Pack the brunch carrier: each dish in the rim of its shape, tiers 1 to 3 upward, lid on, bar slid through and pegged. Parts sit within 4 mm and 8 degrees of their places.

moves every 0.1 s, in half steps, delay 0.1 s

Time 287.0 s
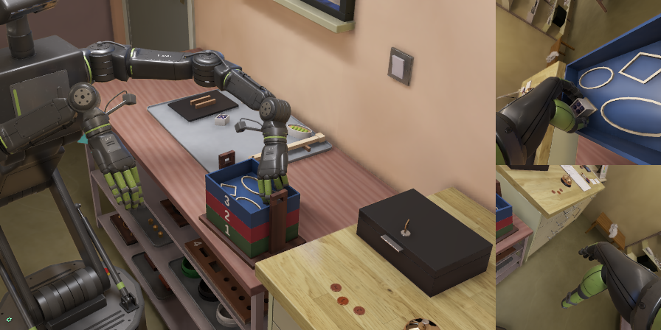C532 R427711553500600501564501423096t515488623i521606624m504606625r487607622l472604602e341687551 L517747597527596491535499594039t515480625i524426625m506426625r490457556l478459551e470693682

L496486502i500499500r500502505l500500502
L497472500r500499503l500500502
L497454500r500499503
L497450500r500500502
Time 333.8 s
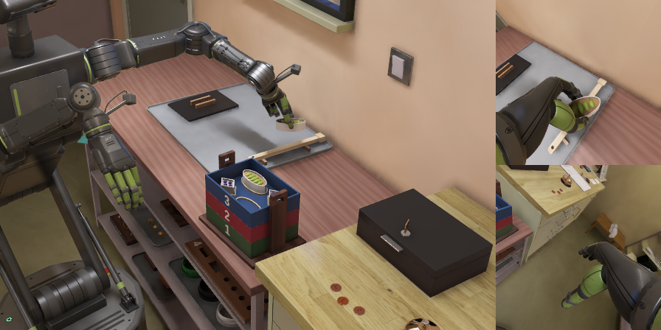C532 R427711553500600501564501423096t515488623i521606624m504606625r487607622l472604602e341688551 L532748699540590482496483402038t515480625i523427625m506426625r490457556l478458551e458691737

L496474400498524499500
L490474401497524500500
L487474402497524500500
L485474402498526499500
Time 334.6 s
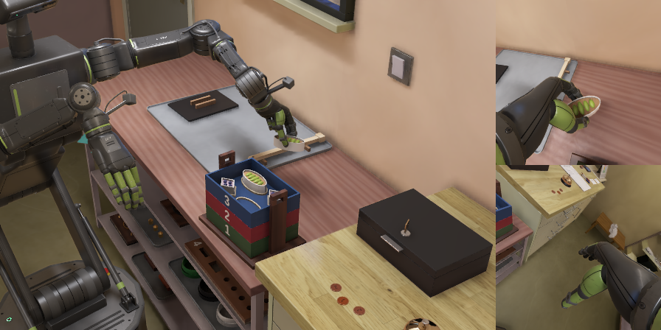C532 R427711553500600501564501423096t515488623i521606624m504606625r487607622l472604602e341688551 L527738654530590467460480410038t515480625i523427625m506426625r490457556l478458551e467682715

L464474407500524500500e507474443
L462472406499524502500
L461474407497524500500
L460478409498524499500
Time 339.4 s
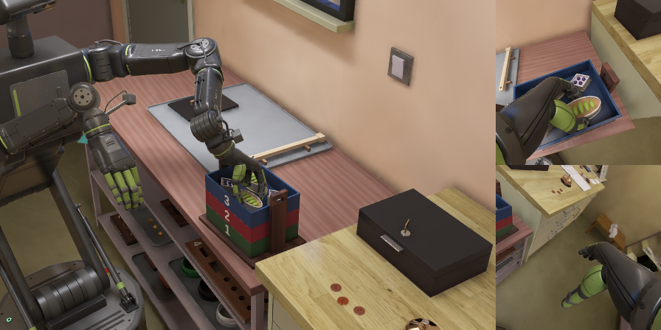C532 R427711553500600501564501423096t515488623i521606624m504606625r487607622l472604602e342688551 L500745592507589455419479445038t515481624i523428625m507427625r490457556l478458551e467681674

hold
hold
Lt500485497i500507499m500506499
L497500500t500493499i500503500m500503500
L497504500t500501500i500499500m500499500
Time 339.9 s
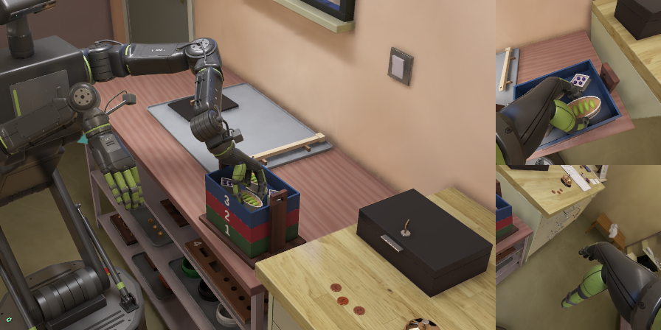C532 R427711553500600501564501423096t515488623i521606624m504606625r487607622l472604602e342688551 L500745592507589455419479445038t515481624i524428625m507427625r490457556l478458551e467681674

Lt500503500i499498500m500498500
L497504500t500504500i500496500m500495500
hold
hold
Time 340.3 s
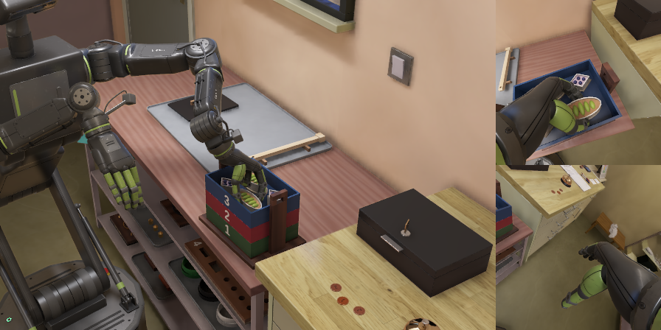C532 R427711553500600501564501423096t515488623i521606624m504606625r487607622l472604602e342688551 L500745592507589455419479445043t515484624i523425626m507427624r490457556l478458551e467681674

Li500499500
Lm500494502
L497498500502500501500m500493502
L497492500t501503500m500492502
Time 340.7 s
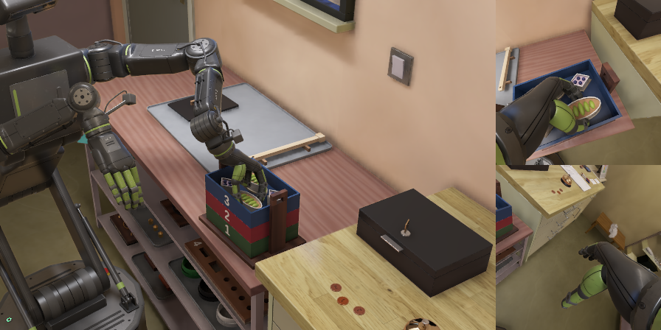C532 R427711553500600501564501423096t515488623i521606624m504606625r487607622l472604602e342688551 L500745592507589455419479445044t515484624i524424626m507426624r490457556l478458551e467681674

L496474499m500496501
L496452499m500501500
L496450502m500503500
L497460500t499500500i500499500r500501502l500501501
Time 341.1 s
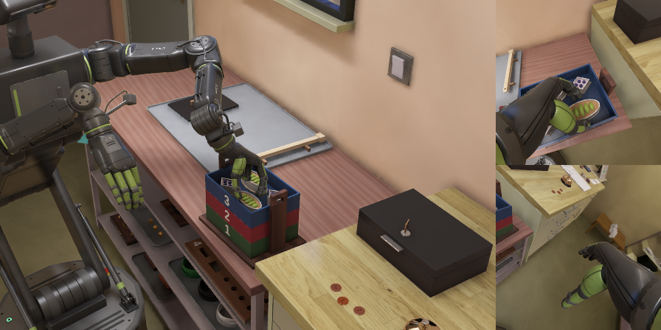C532 R427711553500600501564501423096t515488623i521606624m504606625r487607622l472604602e342688551 L500739592507589456420479445049t516486624i524423626m507420626r490457556l478458551e467679674

L497476500t499498500r501503503l500500503
L497488500r500502506l500501504
Lr500501504
Lr500500503l501502505
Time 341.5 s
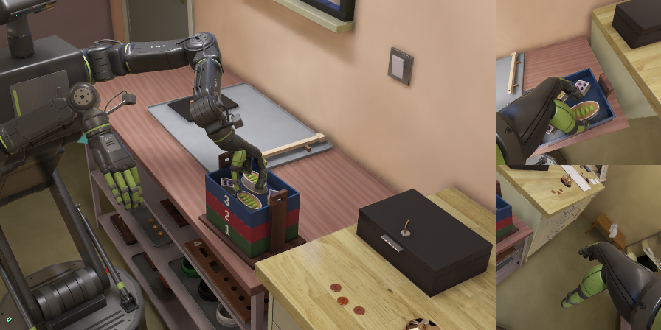C532 R427711553500600501564501423096t515488623i521606624m504606625r487607622l472604602e342688551 L500735592507589456420478445047t515485624i524423626m507422626r490460560l478459554e467677674

Lt500501500i500498500m500499500r500500502l501502503
L502496507500498500500t500503500i500496500m500496500r500500502l501501503
L508494516500496500500i500496500r500500502l500500502
L517490535503492500500r500500502e503492517
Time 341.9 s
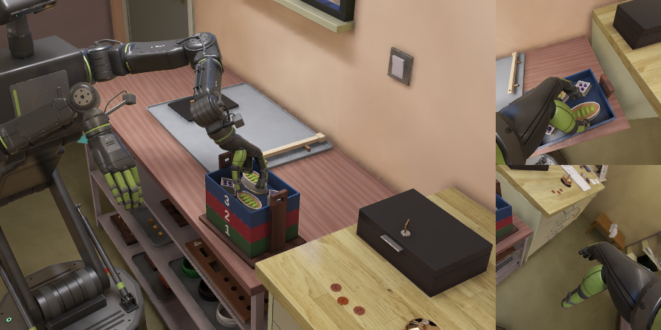C532 R427711553500600501564501423096t515488623i521606624m504606625r487607622l472604602e342688551 L500735593507589456420478444051t515486624i524420626m507420626r490460563l479461558e467677675

L528486553504486501500r500500502e503488527
L537484569504482501500r500500502
L542486582506478502500
L544494589509476501500l501500500
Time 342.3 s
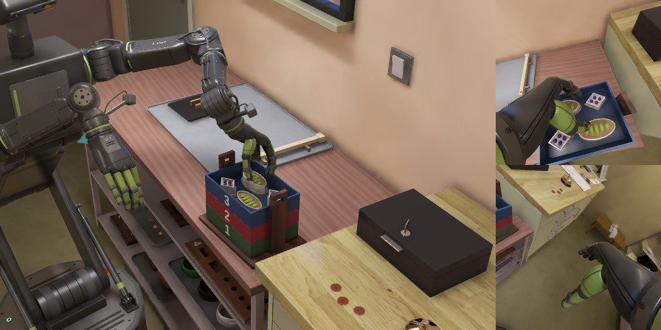C532 R427711553500600501564501423096t515488623i521606624m504606625r487607622l472604602e342688551 L508732606511591460427480434054t515488624i524419626m507418626r490460566l478461559e468675681

L544502589509476501500
L541510589508476503500e503506544
L537516591508476503500e502506541
L532518595508476503500e502510541
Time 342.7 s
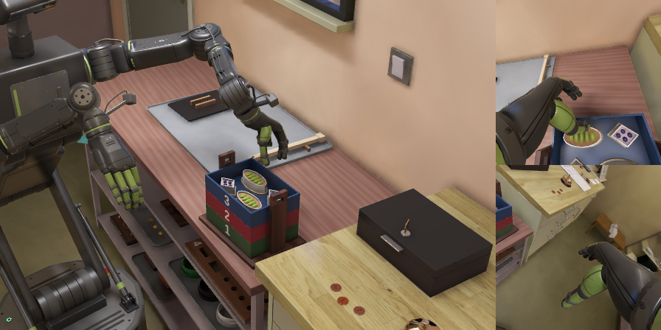C532 R427711553500600501564501423096t515488623i521606624m504606625r487607622l472604602e342688551 L518734626516593468441483421054t515488624i524419626m507418626r490460566l479461559e469676692

L528516597508474503500
L523516598508474503500
L517518596506476505500
L510518599506476505500
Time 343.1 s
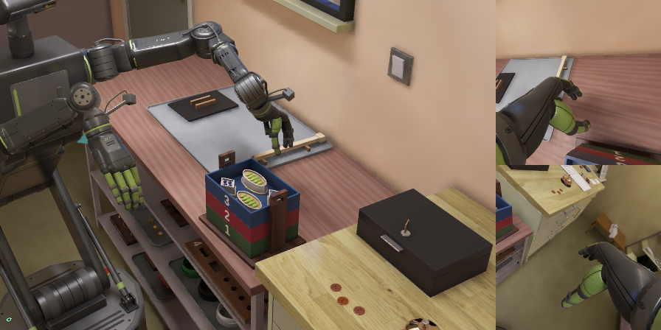C532 R427711553500600501564501423096t515488623i521606624m504606625r487607622l472604602e342688551 L524738648519595476458486410054t515488624i524419626m507418626r490460566l479461559e469679702

L503518601506474505500
L496518601506474505500e490512552
L490518599506476505500e487510552
L484516597505476506500
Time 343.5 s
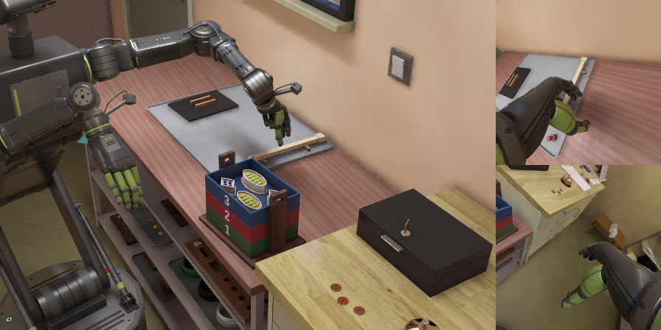C532 R427711553500600501564501423096t515488623i521606624m504606625r487607622l472604602e341688551 L524743671519597484476489404054t515488624i524419626m507418626r490460566l479461559e467683715

L477516600505476506500
L471514598504476505500
L465514596504476505500
L459516594505478506500
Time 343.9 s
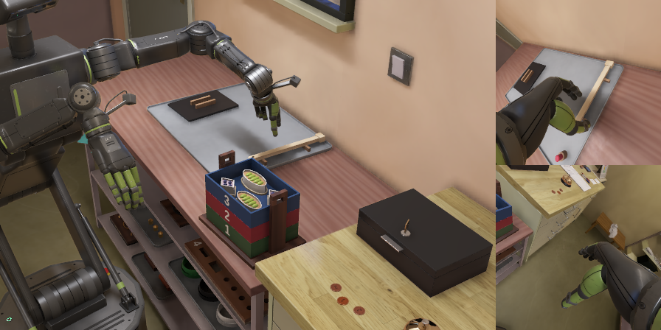C532 R427711553500600501564501423096t515488623i521606624m504606625r487607622l472604602e341688551 L519747693517598490495491401054t515488624i524419626m507418626r490460566l479461559e462688728

L456516591505478506500
L454514590504478505500
L450514590502480507500
L447514590502480507500
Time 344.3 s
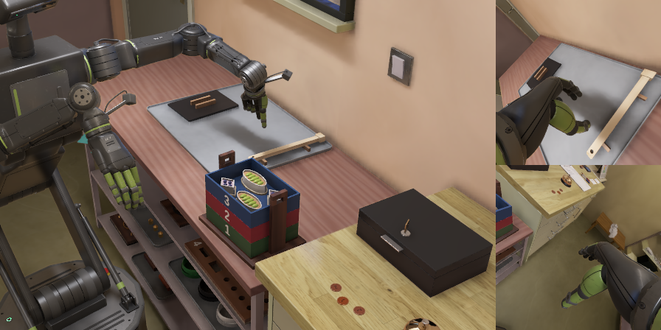C532 R427711553500600501564501423096t515488623i521606624m504606625r487607622l472604602e341688551 L509751713514599495512494401054t515488624i524419626m507418626r490460566l479461559e454694742

L445512589502480507500
L442512586502480507500
L439514584501480506500e443502548
L439514584501482506500e443482545
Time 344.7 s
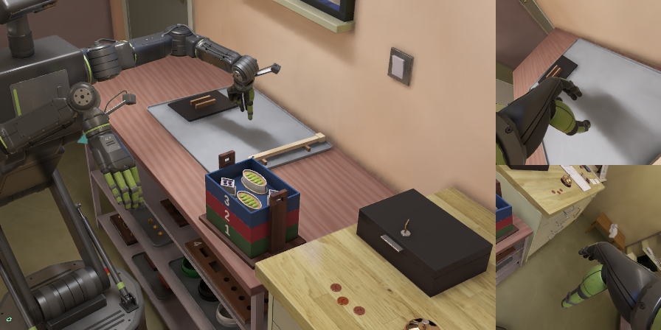C532 R427711553500600501564501423096t515488623i521606624m504606625r487607622l472604602e341688551 L497755733509600498527496404054t515488624i524419626m507418626r490460566l479461559e442700754

L437512583501482506500e443468540
L437512580501482506500e443460538
L437512580501482506500e446452527
L437512580501482506500e449448522
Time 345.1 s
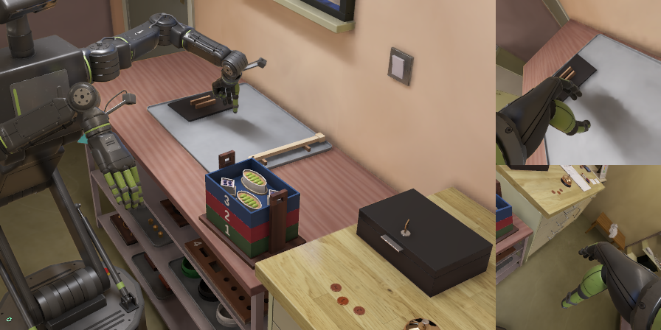C532 R427711553500600501564501423096t515488623i521606624m504606625r487607622l472604602e341688551 L483758751505600500540498409054t515488624i524419626m507418626r490460566l479461559e429694764

L434510581501482506500
L439510574501484506500
L446510564499486504500
L459506549500488503500
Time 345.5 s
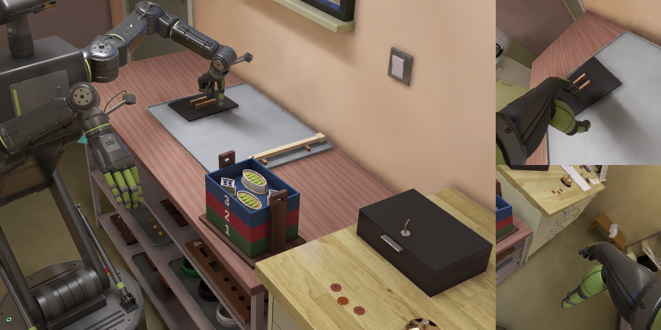C532 R427711554500600501564501423096t515488623i521606624m504606625r487607622l472604602e342688551 L469761768501600500552500414054t515488624i524419626m507418626r490460566l479461559e416686768

L471504533500492503500
L485502517500496503500
L494498505
hold
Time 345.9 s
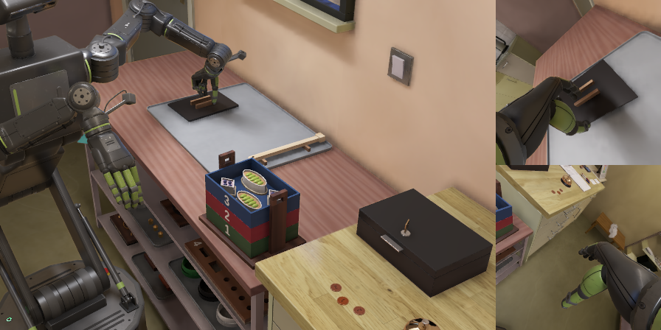C532 R427711554500600501564501423096t515488623i521606624m504606625r487607622l472604602e342688551 L464762775499600500556500417054t515488624i524419626m507418626r490460566l479461559e411685770

hold
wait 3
L502498497
hold
hold
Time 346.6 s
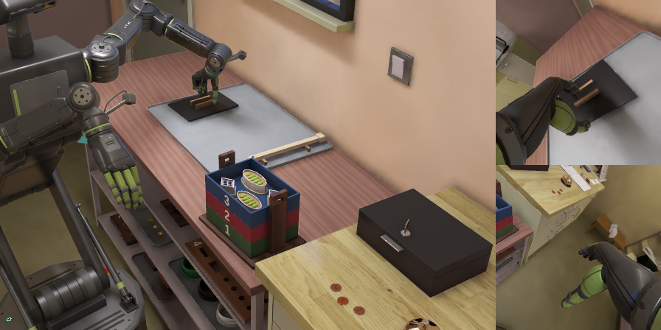C532 R427711554500600501564501423096t515488623i521606624m504606625r487607622l472604602e342688551 L464762775499600500556501417054t515488624i524419626m507418626r490460566l479461559e411685770

hold
B498500500
B490503500
B477506500
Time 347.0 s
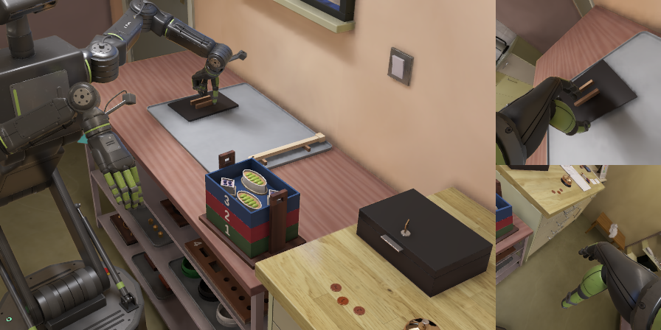C532 R427712554500600501564501423096t515488623i521606624m504606625r487607622l472604602e341688551 L464762775499600500556501417054t515488624i524419626m507418626r490460566l479461559e411685770

L495500506 B468508500
B469508500
B481505500
hold
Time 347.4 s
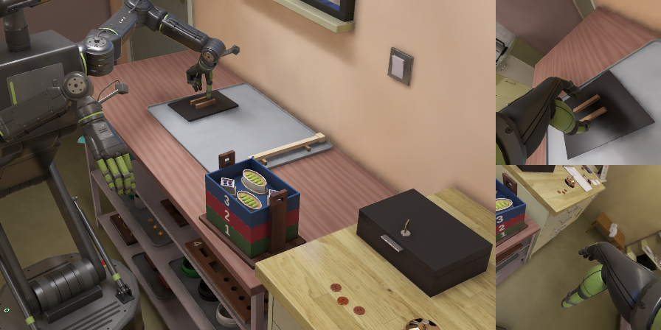C532 R420710568500600500564500423096t515488623i521606624m504606625r487607622l472604602e336688562 L458762788499600500557500418054t515488624i524419626m507418626r490460566l479461559e405685781

hold
hold
hold
hold
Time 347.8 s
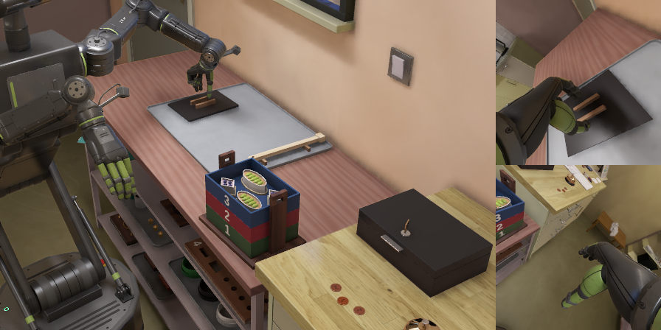C532 R422712564499600501564501423096t515488623i521606624m504606625r487607622l472604602e336688564 L459761785499600501556501417054t515488624i524419626m507418626r490460566l479461559e406685782

L494500508
hold
hold
hold
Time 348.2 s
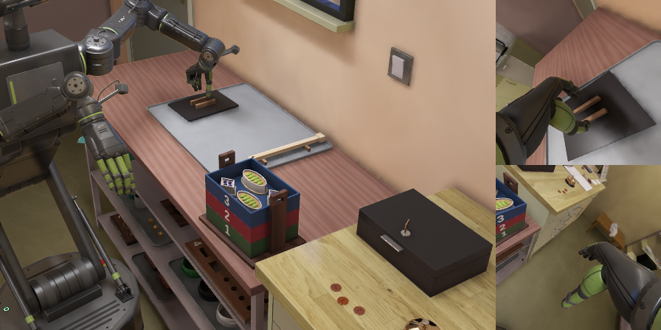C532 R421711566500600500564500423096t515488623i521606624m504606625r487607622l472604602e336688564 L458762787499600500556501417054t515488624i524419626m507418626r490460566l479461559e405685782

hold
hold
hold
hold
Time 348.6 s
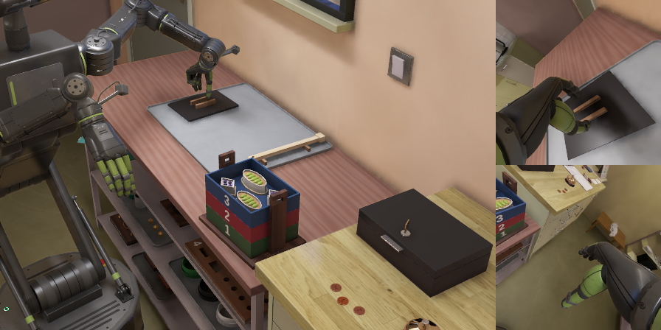C532 R421711566500600501564501423096t515488623i521606624m504606625r487607622l472604602e336688564 L458762787499600500556501417054t515488624i524419626m507418626r490460566l479461559e405685782

hold
hold
L497504500
L497514500
L497524500
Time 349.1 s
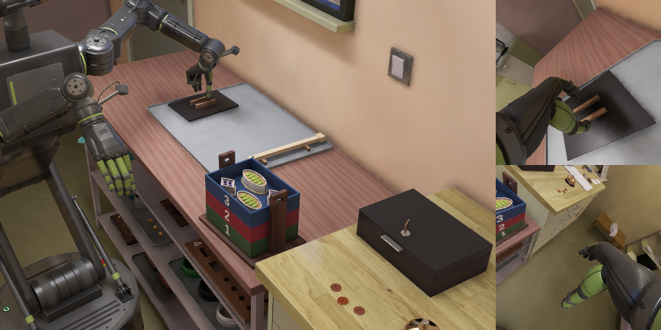C532 R421711566500600501564501423096t515488623i521606624m504606625r487607622l472604602e336688564 L458763787499600500556501417054t515488624i524419626m507418626r490460566l479461559e405685782

L497530500
L498532499
L498528499501498498500
L498518499
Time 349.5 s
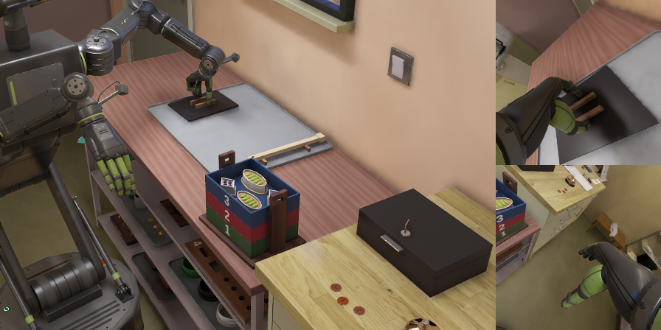C532 R421711566500600501564501423096t515488623i521606624m504606625r487607622l472604602e336688564 L458770787499600500556501417054t515488624i524419626m507418626r490460566l479461559e407686782

L498508499500500500500
L498502499
hold
Lm499499500
hold
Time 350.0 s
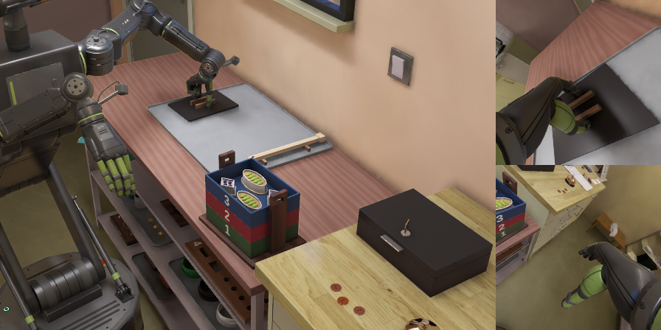C532 R421711566500600501564501423096t515488623i521606624m504606625r487607622l472604602e336688564 L458772787499600501557501418054t515488624i524419626m506419625r490460566l479461559e409687781

Lt500495500i500505500m500505500
hold
Li500505500
Lt500496500i500505500m500505500
Lt500496500i500505500m500505500
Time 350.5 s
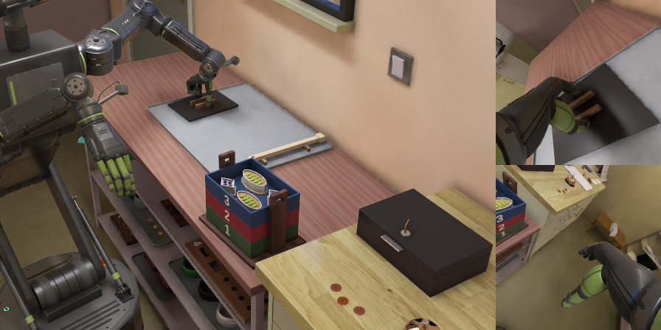C532 R421711566500600501564501423096t515488623i521606624m504606625r487607622l472604602e336688564 L458772787499600501557501418046t515484625i524423626m507423625r490460566l479461559e409687781

Lt500496500i500506500m500505500
Lt500500499i500506500m499500500
Lt500494499i500503499m500502499r500500499
Lt501486498i499505499m500505499r500500497l500500498
Lt501480496i499507498m500508497
